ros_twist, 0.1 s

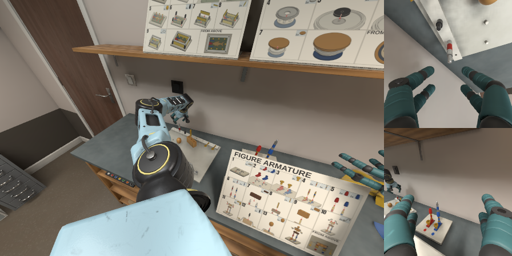R 643 164 337, 21 97 -8, 98 -21 0, 112, tips 19 -66 131, 19 66 131, -19 66 131, -19 -66 131. L 216 839 134, -14 50 -85, -96 -27 0, 46, tips 19 31 131, 19 -31 131, -19 -32 131, -19 31 131. Base. Head 72 38. Camera 79 86 656, 24 75 -62, 95 -30 0

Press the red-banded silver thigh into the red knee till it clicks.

right_twist: {linear: {x: 0.003, y: 0.000, z: -0.001}, angular: {x: 0.00, y: 0.00, z: 0.00}}
right_gripper: {position: 0.112}
right_thumb: {thumb_x: 0.000, thumb_y: 0.000, thumb_z: 0.000}
right_index: {index_x: 0.000, index_y: 0.000, index_z: 0.000}
right_middle: {middle_x: 0.000, middle_y: 0.000, middle_z: 0.000}
right_ring: {ring_x: 0.000, ring_y: 0.000, ring_z: 0.000}
left_twist: {linear: {x: 0.000, y: 0.000, z: 0.000}, angular: {x: 0.00, y: 0.00, z: 0.00}}
left_gripper: {position: 0.046}
left_thumb: {thumb_x: 0.000, thumb_y: 0.000, thumb_z: 0.000}
left_index: {index_x: 0.000, index_y: 0.000, index_z: 0.000}
left_middle: {middle_x: 0.000, middle_y: 0.000, middle_z: 0.000}
left_ring: {ring_x: 0.000, ring_y: 0.000, ring_z: 0.000}
cmd_vel: {linear: {x: 0.000, y: 0.000}, angular: {z: 0.00}}
head: {pan: 0.00, tilt: 0.00}
